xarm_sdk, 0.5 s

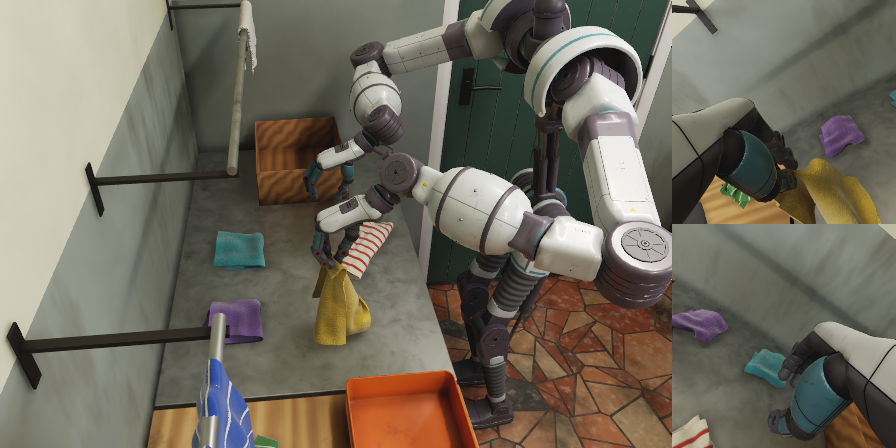R 570 18 1009, 22 0 -98, 98 0 22, 44, tips 21 26 153, 30 90 155, 6 90 155. L 587 379 1085, 15 2 -99, -98 -12 -15, 0, tips 23 -43 154, 34 -63 155, 6 -63 154. Base. Camera 666 1351 1913, -7 -79 -60, -100 10 -1
right.set_servo_cartesian([570.3, 17.6, 1008.6, 167.6, -0.1, 89.9])
right.set_gripper_position(317)
right.move_thumb(21.1, 25.5, 153.5)
right.move_index(29.9, 90.3, 154.5)
right.move_middle(5.7, 90.2, 154.9)
left.set_servo_cartesian([587.3, 378.8, 1084.8, -171.4, 0.2, -82.8])
left.set_gripper_position(0)
left.move_thumb(22.8, -43.4, 154.0)
left.move_index(33.6, -63.1, 155.2)
left.move_middle(6.2, -63.2, 153.7)
base.move(0.0, 0.0, 0.0)

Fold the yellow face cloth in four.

right.set_servo_cartesian([570.2, 17.6, 1008.7, 167.6, -0.1, 89.9])
right.set_gripper_position(315)
right.move_thumb(21.7, 25.0, 153.5)
right.move_middle(5.8, 90.3, 154.8)
left.set_servo_cartesian([590.7, 370.0, 1161.8, -166.6, 0.0, -88.0])
left.move_thumb(23.8, -71.3, 143.5)
left.move_index(28.9, -44.5, 147.2)
left.move_middle(6.6, -56.3, 150.1)
base.move(0.1, 0.0, 0.0)
